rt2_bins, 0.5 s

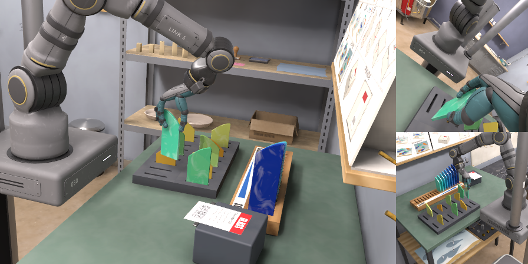R 343 131 161, 0 0 -100, -98 21 0, 40, tips 13 11 105, 17 53 104, 3 73 106. Base. Camera 652 -805 498, -23 91 -34, 96 27 8

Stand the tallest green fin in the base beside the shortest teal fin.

0 154 142 145 129 129 41 176 128 128 128 128 128 128 128 128 128 128 128 128
